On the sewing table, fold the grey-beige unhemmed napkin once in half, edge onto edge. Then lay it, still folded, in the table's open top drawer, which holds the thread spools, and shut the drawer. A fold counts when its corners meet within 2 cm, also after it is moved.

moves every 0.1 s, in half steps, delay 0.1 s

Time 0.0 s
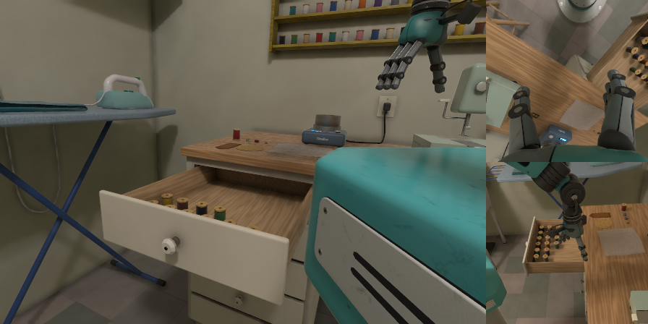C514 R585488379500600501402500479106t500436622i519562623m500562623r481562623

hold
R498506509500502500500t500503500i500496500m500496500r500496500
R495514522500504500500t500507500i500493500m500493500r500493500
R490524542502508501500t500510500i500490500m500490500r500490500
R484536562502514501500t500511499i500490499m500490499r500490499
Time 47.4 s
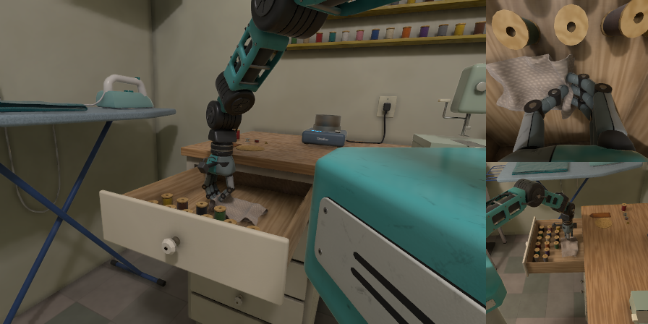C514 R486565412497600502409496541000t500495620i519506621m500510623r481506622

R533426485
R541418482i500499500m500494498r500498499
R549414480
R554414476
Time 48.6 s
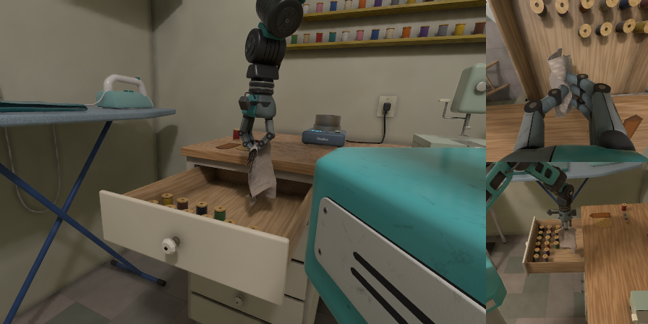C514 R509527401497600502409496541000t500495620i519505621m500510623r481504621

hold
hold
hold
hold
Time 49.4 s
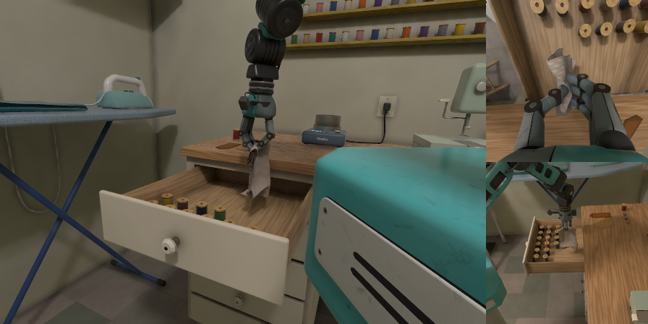C514 R509527401497600502409496541000t500495620i519505621m500510623r481504621

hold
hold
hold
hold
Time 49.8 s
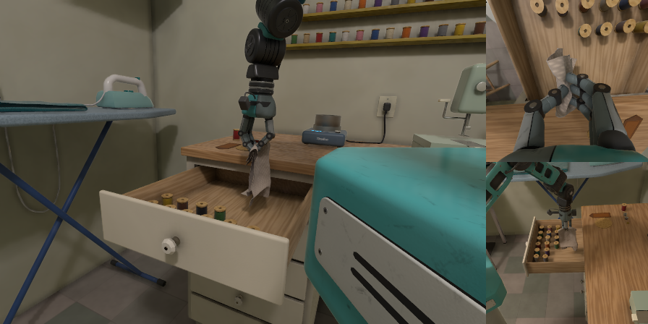C514 R509527401497600502409496541000t500495620i519505621m500510623r481504621

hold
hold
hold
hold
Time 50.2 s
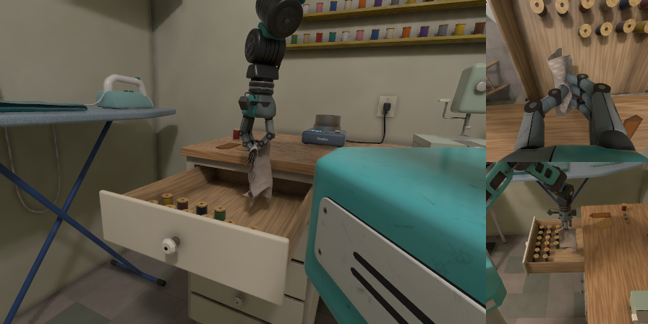C514 R509527401497600502409496541000t500495620i519505621m500510623r481504621

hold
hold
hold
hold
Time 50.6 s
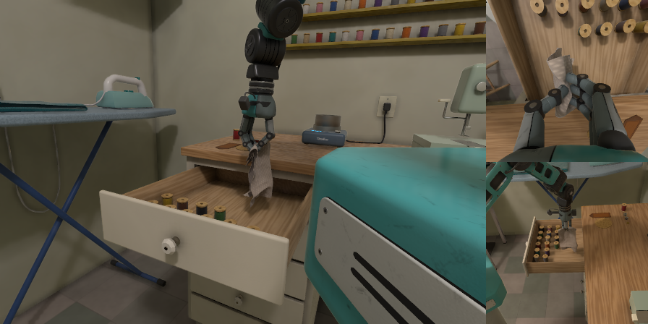C514 R509527401497600502409496541000t500495620i519505621m500510623r481504621

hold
R485500508
R468500514
R450500523
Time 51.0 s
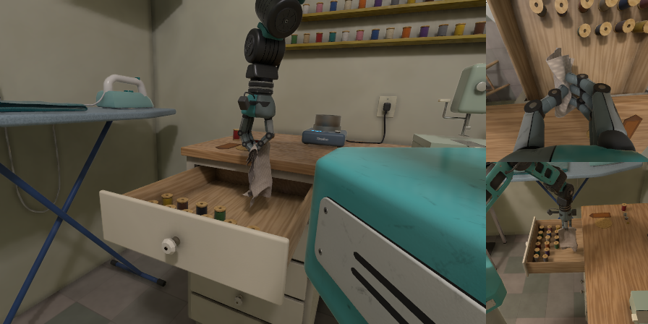C514 R507527402497600502409496541000t500495620i519505621m500510623r481504621

R437500530
R428502534
R426506535
R434518531
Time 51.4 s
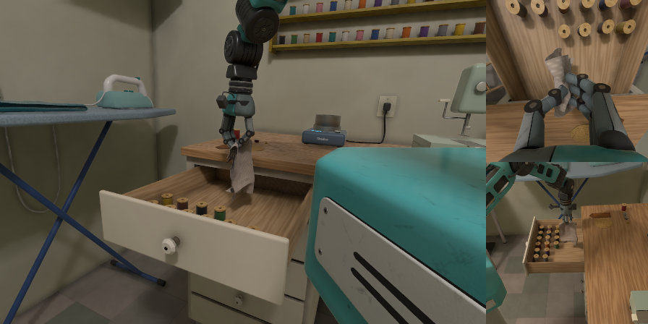C514 R494527409497600501409497541000t500495620i519505621m500510623r481504621

R445530526
R465544517
R485556508
R509556496
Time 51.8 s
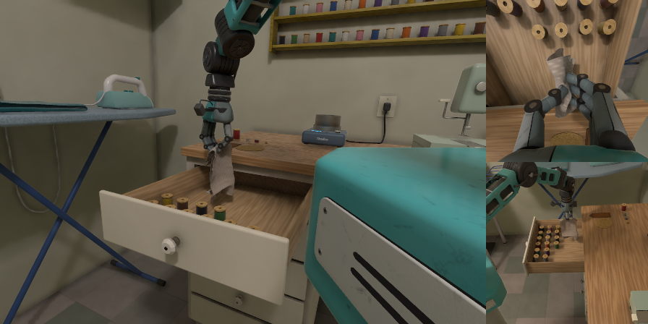C514 R483533414497600501409497541000t500495620i519505621m500510623r481504621

R530552486
R541546483
R545542481
R545538481
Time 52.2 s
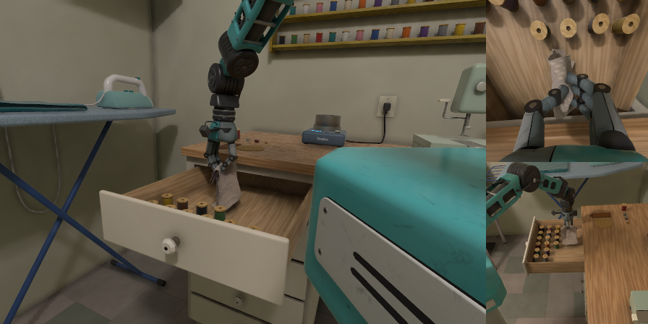C514 R488545412497600501409496541000t500495620i519505621m500510623r481504621

R545538481
R543536481
R541532482
R541530482
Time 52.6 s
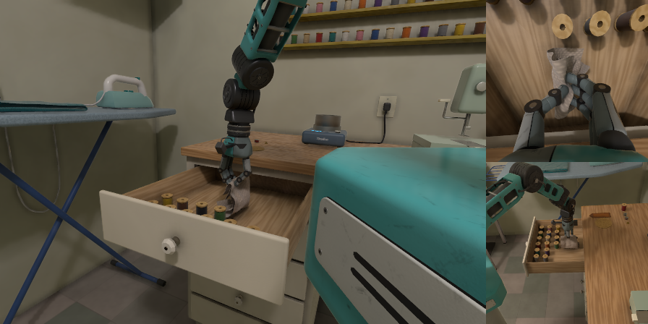C514 R497554408497600501409496541000t500495620i519505621m500510623r481504621

R541530483
R541530483
R539530482
R533526485
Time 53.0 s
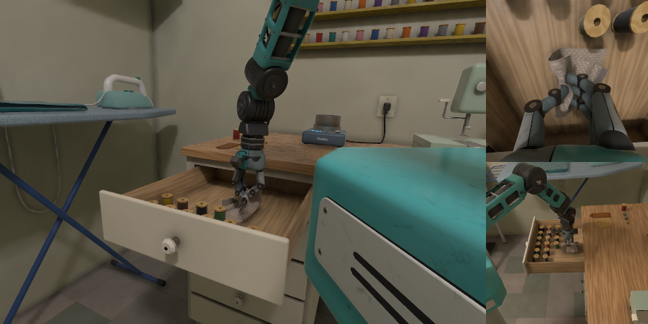C514 R506561404497600502409496541000t500495620i519505621m500510623r481504621

R528522489
R526520489
R524520490
R520520491t500499500i500504501m500498499r500504501
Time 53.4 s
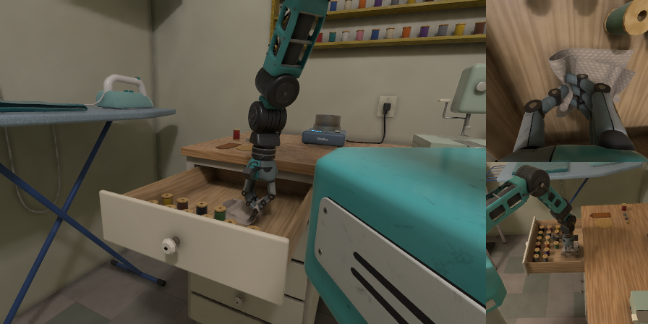C514 R513566401497600502409496541000t500495620i519505621m500510623r481504621

R516516492t500490502i500510502m500506500r500511502
R511508495t500484502i500515502m500511500r500515502
Rt500485501r500513501
hold
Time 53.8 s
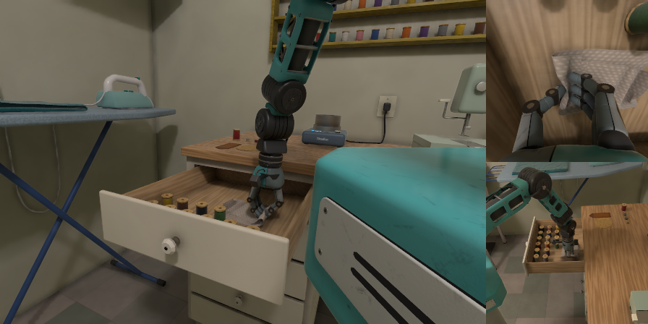C514 R517569399497600502409496541011t500488621i519513623m500514623r481513623

Rt500494500
hold
hold
hold
R500498500
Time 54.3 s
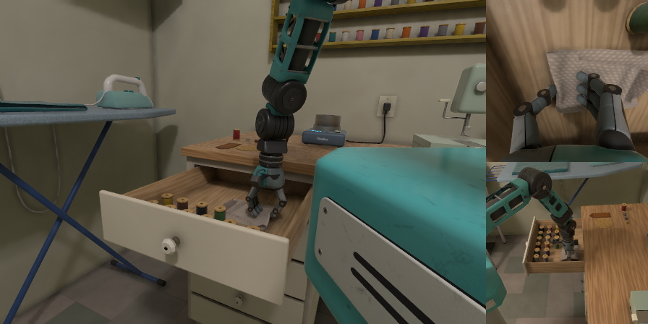C514 R517569399497600502409496541028t500478622i519520624m500520623r481521623

R500488500
R500474500
R498464500
R496462501
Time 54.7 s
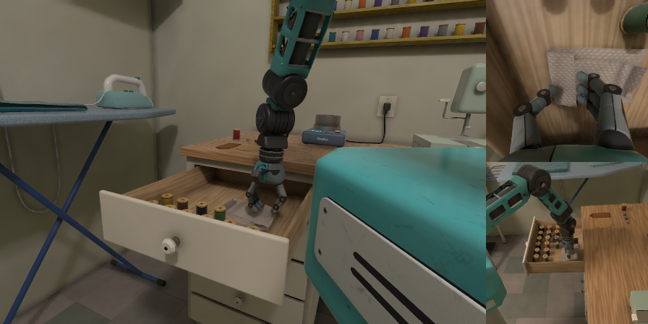C514 R517565399497600502409496541028t500478622i519520624m500520623r481521623

R489460505
R482460509
R470458514
R465460515
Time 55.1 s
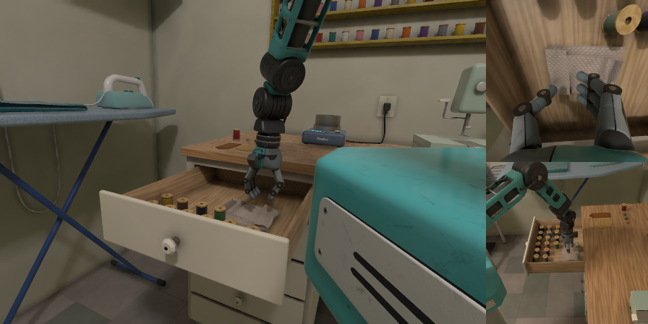C514 R514556400497600502409496541028t500478622i519520624m500520623r481521623

R470466514
R478476510
R487488505
hold
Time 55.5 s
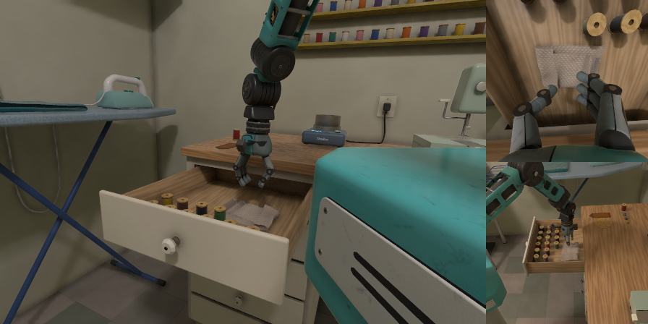C514 R508550403497600502409496541028t500478622i519520624m500520623r481521623

hold
R500514500t500501500i500497500m500498500r500498500
R500530498t500505500i500494500m500495500r500495500
R500540498500500502500t500508500r500492500
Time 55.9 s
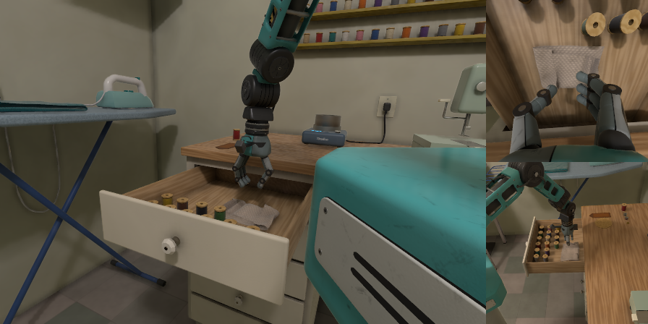C514 R508552403497600501409496541027t500478622i519519624m500520623r481520623

R500546498t500505500i500494500m500495500r500495500
R500548498t500505500i500495500m500495500r500495500
R499546496500500502500t500505500m500495500r500496500
R500540498t500502499i500498499m500499499r500499499
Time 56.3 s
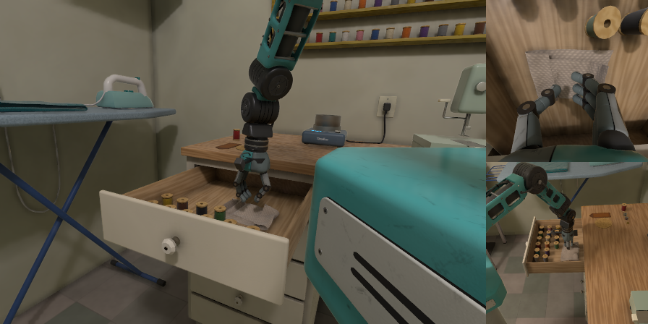C514 R507562402496600502409496541015t500484622i519513624m500514623r481513623

R500532498t500506498i500496498m500498499r500497499
R498526499t500502500i500499500m500498500r500499500
R500526500t500502500i500499500m500499500r500499500
R500522500502500501500t500504499i500498500m500498500r500498500
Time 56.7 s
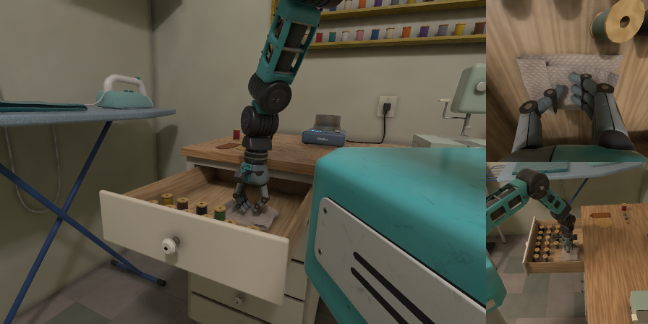C514 R507569402495600502409495541008t500488621i519510623m500511623r481511623

R500520500t500506498i500496499m500497499r500497499
R500512500500500498500t500503499i500498500m500498500r500498500
Rt500498500i500502500m500501500r500502500
R500502500499500496500t500490502i500509501m500507501r500507501
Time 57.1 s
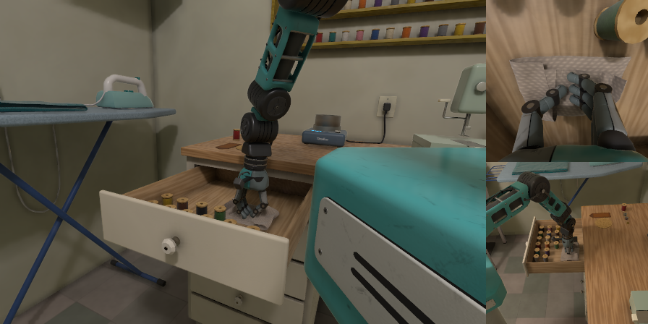C514 R507572402495600502409495541002t500492620i519507622m500509622r481509622

Rt500494502i500505501m500503501r500504501
R502502500498500499500t500491502i500508501m500507501r500506501
R502502500498500499500t500492502m500505501
R501502498500500498500t500488502i500510501m500509501r500508501
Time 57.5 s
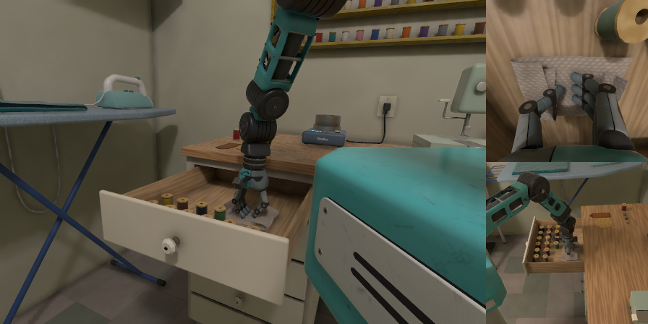C514 R507572402497600501409497541012t500487621i519513623m500514623r481513623

R501502498500500498500t500491502i500506501m500505501r500506501
Rt500488501i500508500m500508500r500508500
Rt500490501
R502504500500500498500t500487501i500508500m500509500r500508500
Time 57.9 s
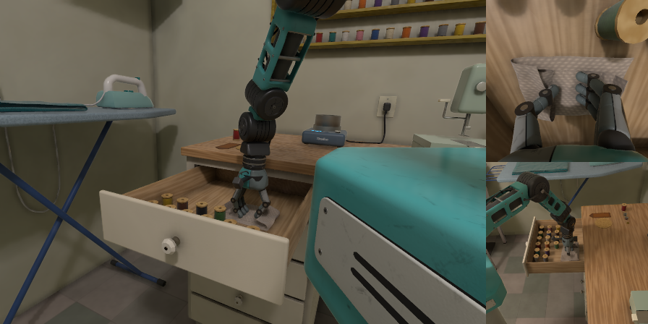C514 R507572402498600501409498541026t500480621i519521623m500520623r481520623

Ri500502500m500502500r500503500
Rt500487500i500503500m500503500r500503500
R501504498i500503500m500503500r500502500
Rt500487499i500507500m500507500r500507500
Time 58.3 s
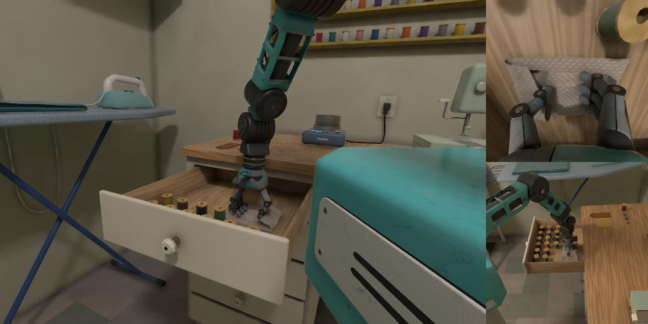C514 R507572402499600501409499541039t500471622i519525623m500524623r481525623

Rt500490500r500506500
Rt500489499i500509500m500510500r500509500
R502502500500500498500t500494500i500509500m500509500r500509500
Rt500494500i500512500m500512500r500512500
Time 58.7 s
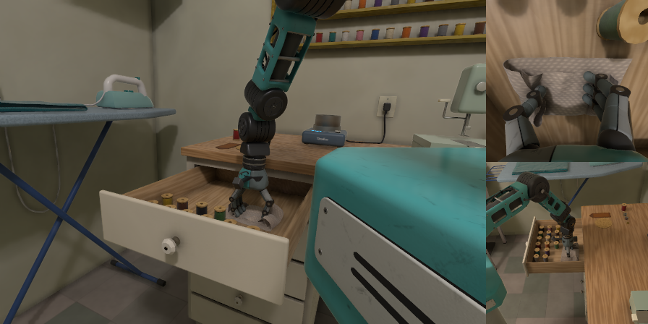C514 R508572402499600501409499541056t500460621i519531623m500531623r481531623

Rt500501501i500510500m500510500r500510500
Rt500500501i500512499m500512499r500512499
Ri500509499m500509499r500509499
Rt500496500i500511499m500510499r500510499
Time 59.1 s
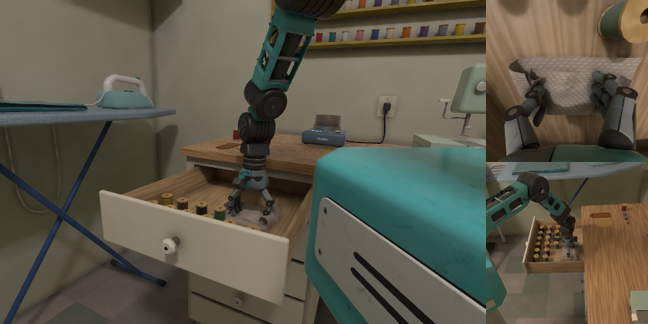C514 R508572402499600501409499541070t500459622i519543623m500543623r481543623

R501502498t500497500i500504500m500502500r500502500
Rt500493500i500500501r500500501
Rt500493500i500496501m500497501r500497501
Rt500489499i500500501m500501501r500501501
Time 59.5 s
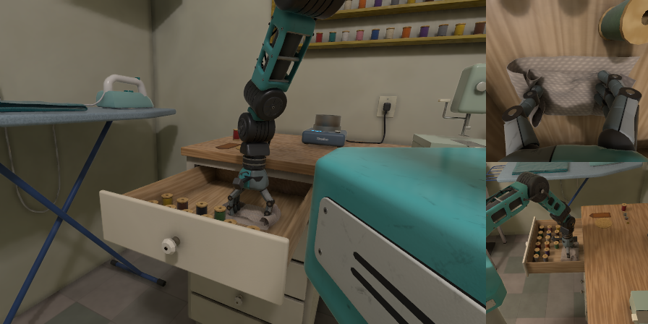C514 R508572402500600501409500541077t500456622i519548623m500548622r481547623

Rt500486498i500505500m500505500r500506500
Rt500487498i500506500m500505500r500507500
Rt500490498i500505500m500504500r500507500
Rt500499500i500503500
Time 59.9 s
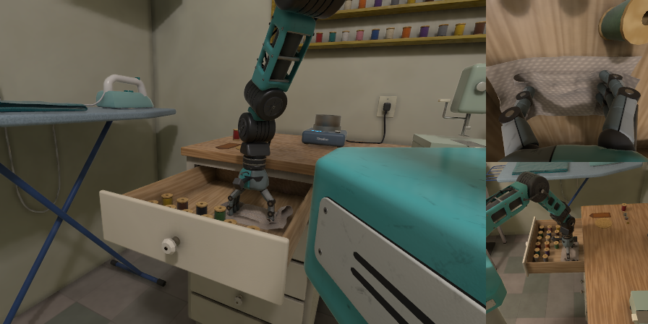C514 R508572402500600501409499541093t500443621i519552623m500551623r481552623

Rt500504501m500500501
R500502500498500499500t500502501i500504500m500502500r500504499
Rm500502500
Rm500502500
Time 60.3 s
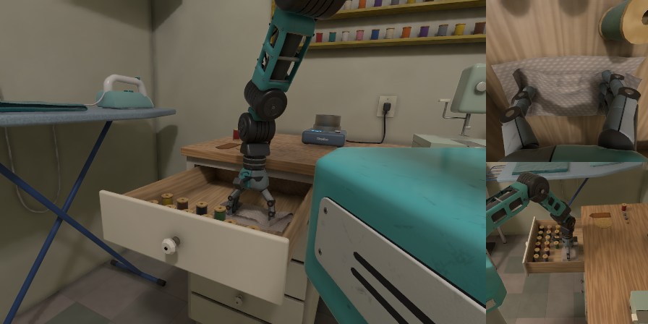C514 R508572402500600500409500541095t500444621i519556623m500554623r481556623

Rt500499501i500502500m500503500r500503500
Rt500497500i500504500m500505500r500503500
Rt500497500r500501500
Ri500502500m500503500r500499501
Rt500498500i500501500m500502500r500499501
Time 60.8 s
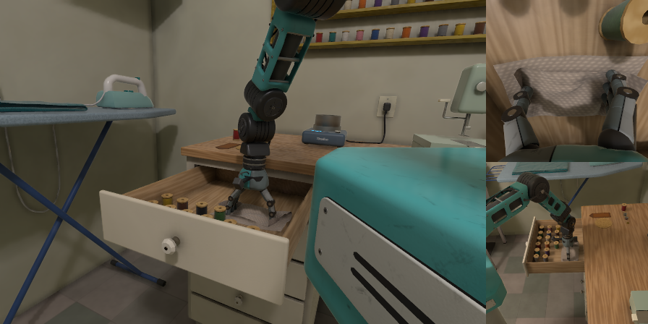C514 R508572402500600500409500541103t500441621i519560623m500559623r481559623

R502500500t500497501i500503500m500504500r500502501
hold
Rt500498500i500501500m500502500r500502500
R500502500i500498500m500498500
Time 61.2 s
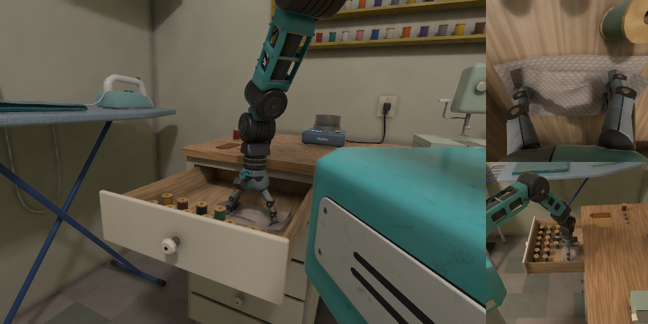C514 R508572402500600500409500541106t500438622i519563623m500563623r481561623

Rt500501500i500499500m500499500
R500500500t500505502i500497501m500497501r500497501
R500492500t500508503i500496502m500496502r500495502
R500482500t500506502r500496501
R500468500t500503501i500499501m500498501
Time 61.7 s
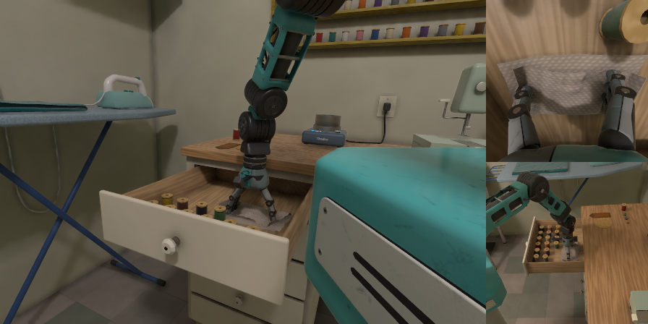C514 R508571402500600500409500541103t500442623i519560624m500560624r481559624

R500456500t500495498i500501499m500501499r500503499
R500452500
R500456500m500502499r500503499
R500466500
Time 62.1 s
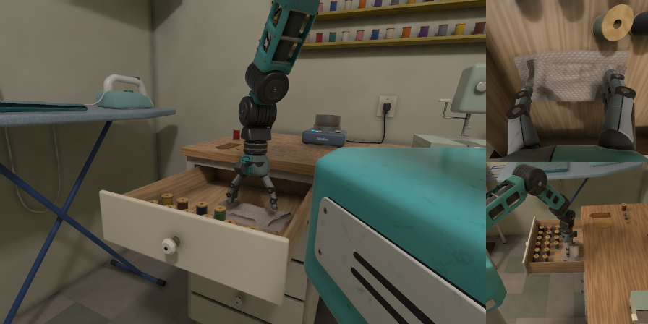C514 R508561402500600500409500541105t500440623i519560624m500560624r481560624

R500478500
R500490500
hold
hold
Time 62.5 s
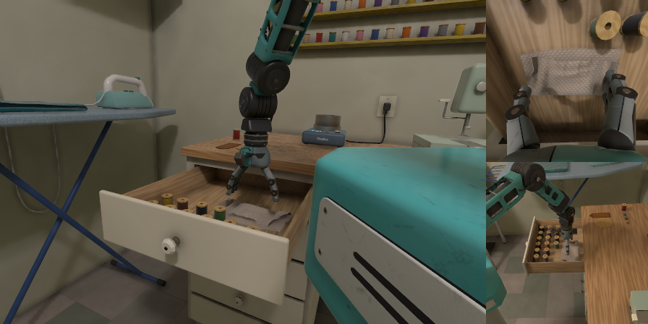C514 R508557402500600500409500541106t500439622i519560623m500561623r481561623

R500508498t500503500i500497500m500497500r500497500
R499516494t500507500i500493500m500494500r500494500
R498518492t500510500i500491500m500491500r500491500
R500518490t500510500i500490500m500490500r500490500
R500518490t500509500i500490500m500489500r500489500
